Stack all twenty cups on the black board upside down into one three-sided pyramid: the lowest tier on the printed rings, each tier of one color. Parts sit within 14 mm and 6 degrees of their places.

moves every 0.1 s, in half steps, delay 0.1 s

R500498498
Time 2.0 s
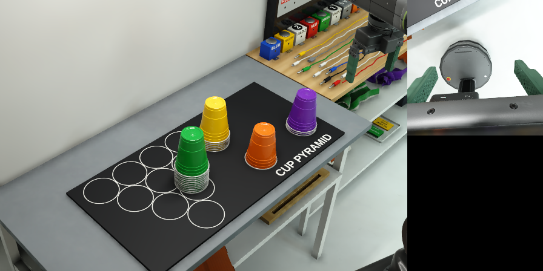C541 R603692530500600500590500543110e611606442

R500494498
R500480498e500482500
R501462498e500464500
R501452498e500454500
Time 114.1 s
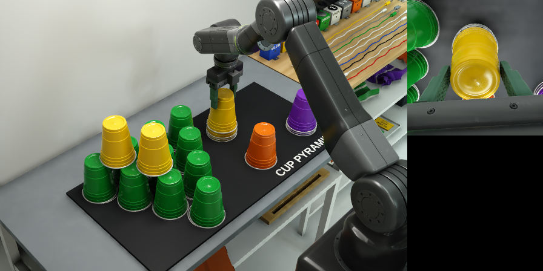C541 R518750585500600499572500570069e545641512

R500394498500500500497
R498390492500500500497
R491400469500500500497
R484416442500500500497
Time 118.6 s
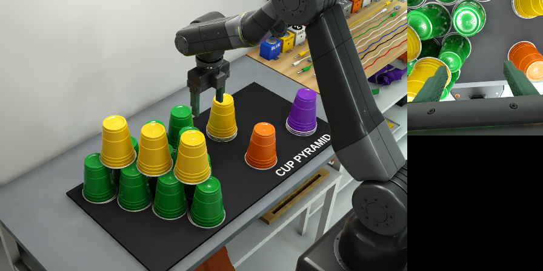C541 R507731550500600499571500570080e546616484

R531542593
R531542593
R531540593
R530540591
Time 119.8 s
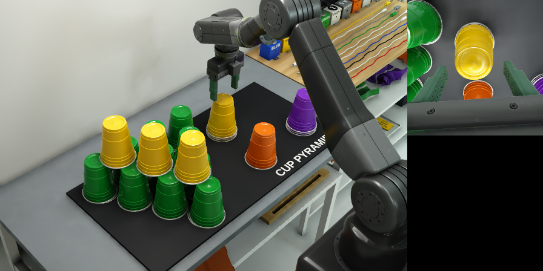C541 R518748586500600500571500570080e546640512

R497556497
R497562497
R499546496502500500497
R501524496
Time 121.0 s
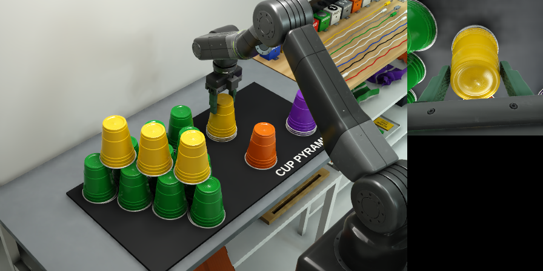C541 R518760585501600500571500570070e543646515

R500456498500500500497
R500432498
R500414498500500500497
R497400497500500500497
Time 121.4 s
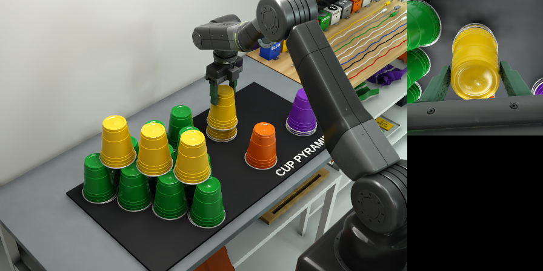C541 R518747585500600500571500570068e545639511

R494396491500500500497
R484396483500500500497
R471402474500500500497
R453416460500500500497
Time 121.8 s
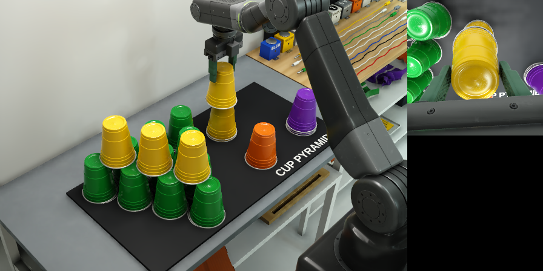C541 R513723581500600500571500570067e548630504

R438434449500500500497
R426456440
R421476435500500500497
R420492433
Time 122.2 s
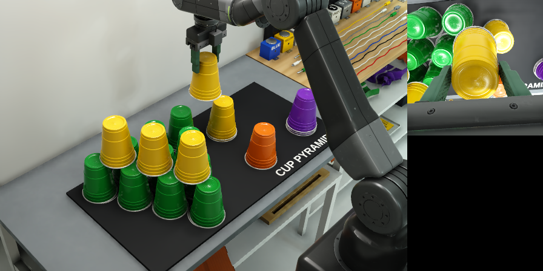C541 R499715570500600500571499570066e543625494

R418504431498500500497
R418512431
R418518433
R421524435500500502497
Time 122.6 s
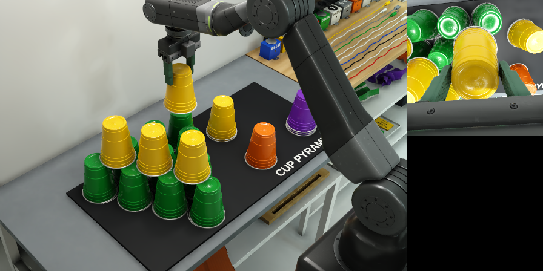C541 R479718554501600500572500570066e534626488

R423528436
R430536441500500500500
R441542450
R461542466
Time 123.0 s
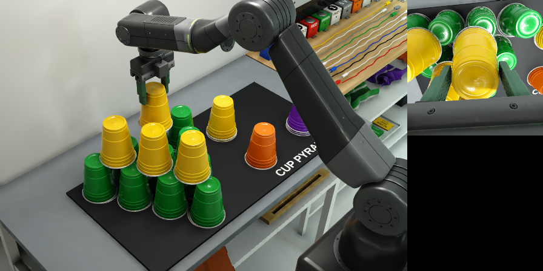C541 R466725544501600500572499570066e525630482

R481536482
R494520493
R501506498
hold
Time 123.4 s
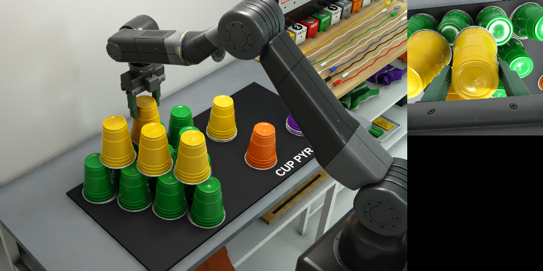C541 R463731541501600500572500570066e523633482

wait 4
R502498501
hold
hold
hold
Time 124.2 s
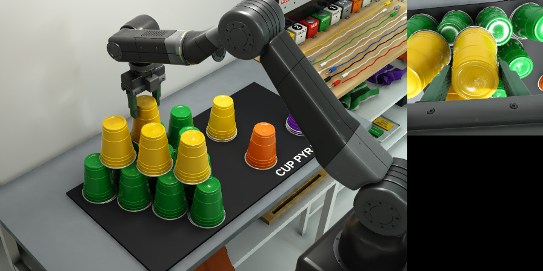C541 R463730542500600500572500570066e523633482

R504512499
R504522499
R502518500
R502508500500500500520
hold
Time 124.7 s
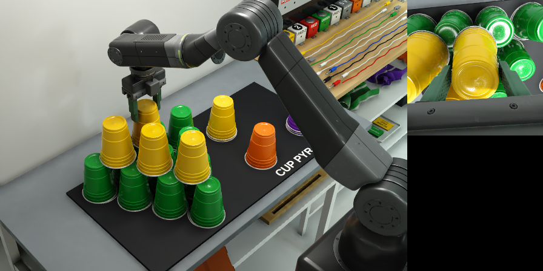C541 R463734542501600500572500570066e522634483

hold
hold
hold
hold
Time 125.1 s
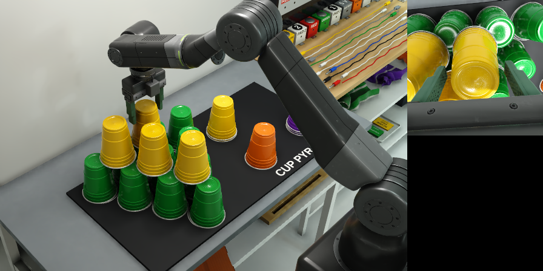C541 R463735542501600500572500570086e522634483

R501494498
R501476498
R504456501
R510434506
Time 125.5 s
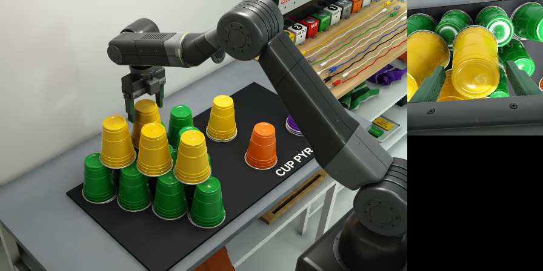C541 R464730542501600500572500570086e523632482

R522424515500500500497
R542438531
R563468547
R571504555500500500497
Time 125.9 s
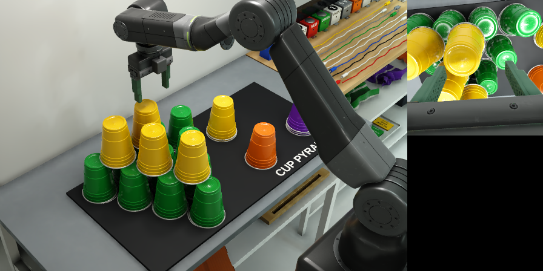C541 R472718548500600500572500570083e530627484

R573530556
R573544554
R572546553
R570548553
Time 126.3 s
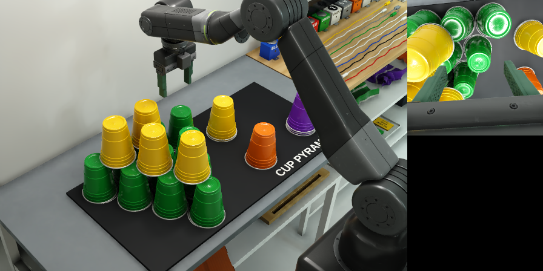C541 R487726560500600500572500570081e535628491

R570548553
R570550553
R570548553
R570548553
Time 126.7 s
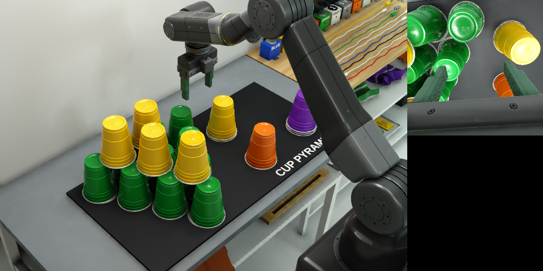C541 R502737572500600500571500570081e539633501

R570546551
R563542547
R553536539
R538526528
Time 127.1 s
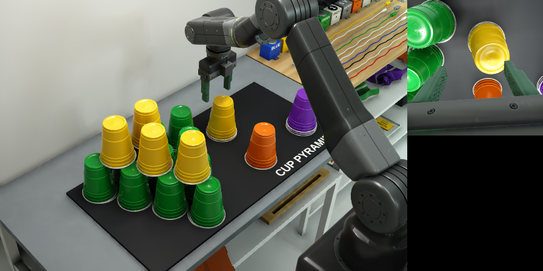C541 R515747583500600500572500570081e544639510

R527518518
R514508507
R504500501
hold
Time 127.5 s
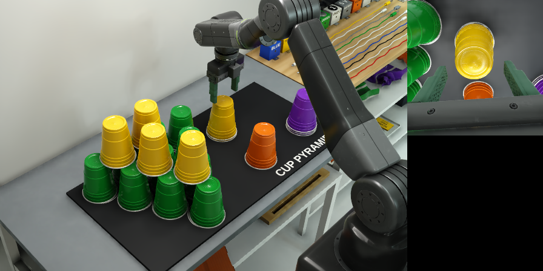C541 R519749585500600500571500570081e545641512

R500498498
hold
hold
R499498496
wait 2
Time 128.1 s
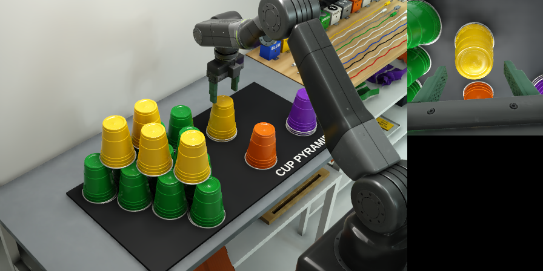C541 R518749585500600500572500570081e545641512

hold
R500528498500500500497
R500556498
R500564498
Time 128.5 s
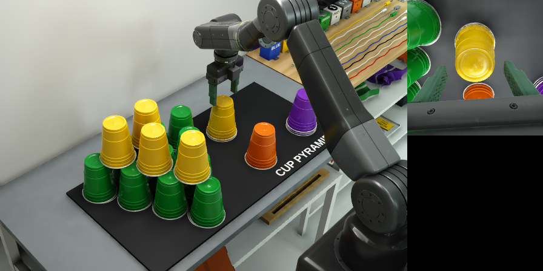C541 R518756585501600500572500570081e544644514

R500546498
R501524496
R501508496500500500497
hold
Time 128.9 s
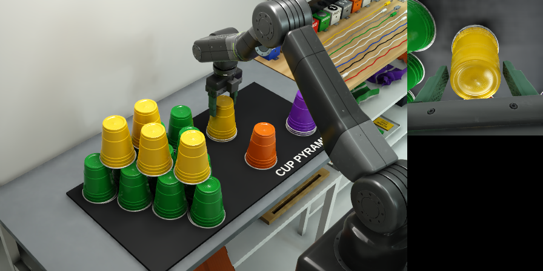C541 R518762585501600500571500570075e543648515

R500498498500500502497
hold
R501498498500500500497
hold
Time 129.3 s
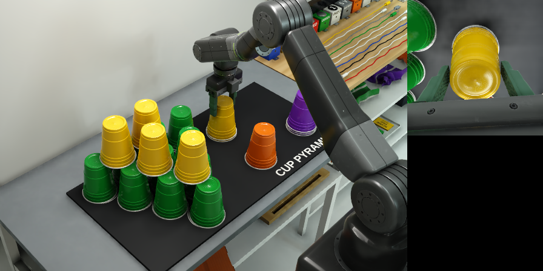C541 R518762585500600499572500570070e543647515

R500498498500500500497
hold
R500496498502500500497
R501480498
R501458498500500500500
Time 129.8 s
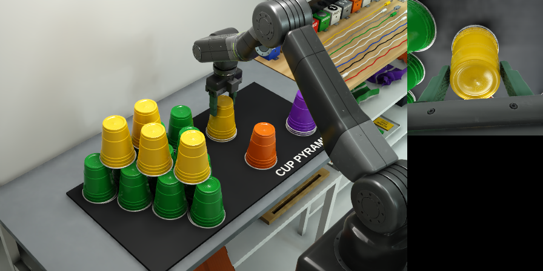C541 R518761585500600500571500570070e543646515

R502434500
R500416500500500500497
R500404498500500500497
R499398494500500500497
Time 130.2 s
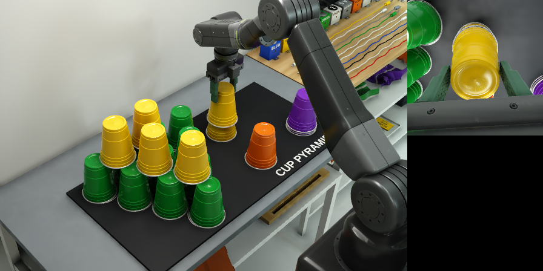C541 R518744585500600500572500570068e546638510

R492402483500500500497
R482412467500500500497
R468434442500500500497
R457458422500500500497
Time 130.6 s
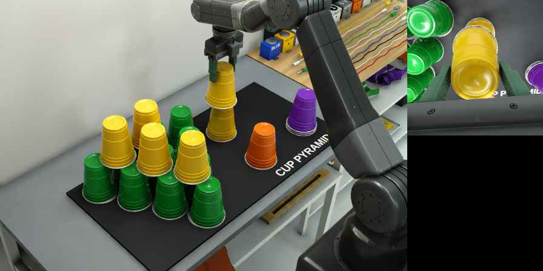C541 R514726579500600500572500570067e548627501

R450478411
R450490411500500500497
R450498411
R449502409498500500497
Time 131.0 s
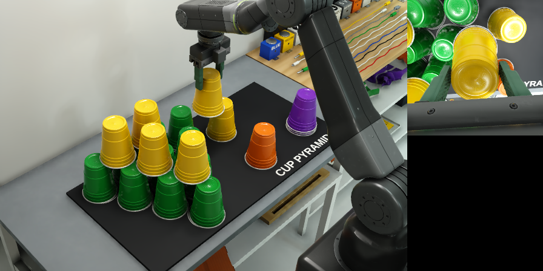C541 R503723560500600501572500570066e545620489

R449506409
R450510411
R454516419500500500497
R460522429
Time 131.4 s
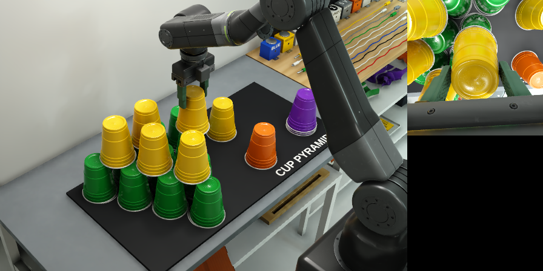C541 R492726541500600500572500570066e540617480

R474524451
R488522474
R496514491
hold
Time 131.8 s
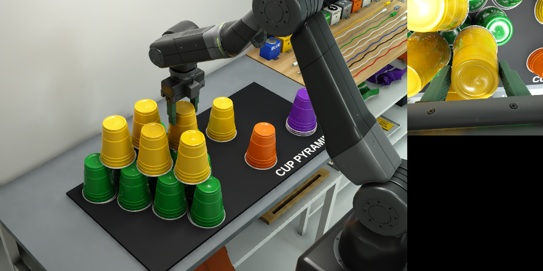C541 R488731534500600500572500570066e537617477

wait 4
R504498499
hold
hold
R502498500
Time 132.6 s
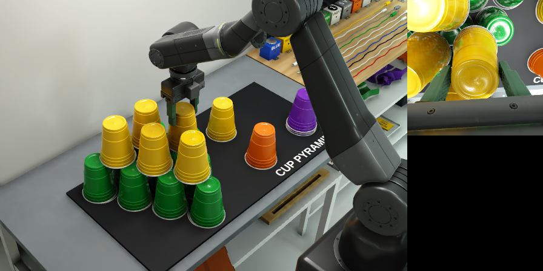C541 R489731534500600500572500570066e538617477

hold
R502500500
R502510500
R502520500
R502518500
R502510500500500500520
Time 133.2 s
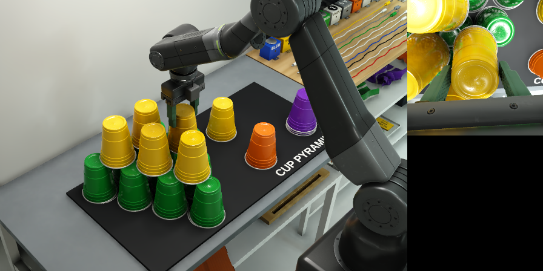C541 R489733535500600500572500570066e536619478

R501502498
hold
hold
hold
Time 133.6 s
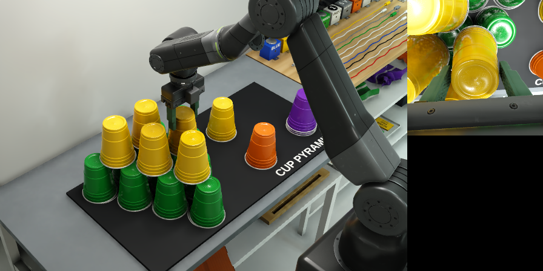C541 R489734534500600500572500570086e536619478

hold
R502494500
R502476500
R502456501
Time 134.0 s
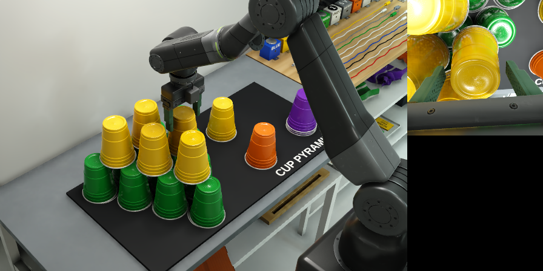C541 R489732534500600500572500570086e537618478

R508436508
R515430521500500500497
R530452546
R544482574
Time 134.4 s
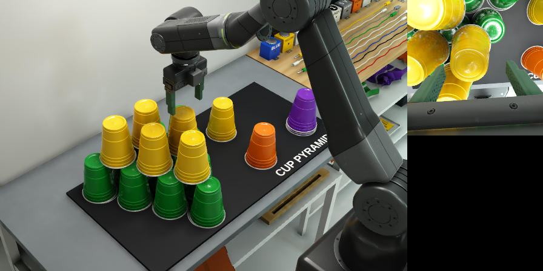C541 R492720540500600500571500570086e542614478

R552510586
R554524586500500500497
R553534584
R551538584
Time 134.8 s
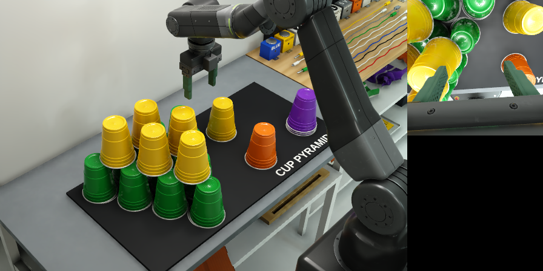C541 R504726561500600499571501570080e544620489

R548544581
R548548579
R547556575
R543562568
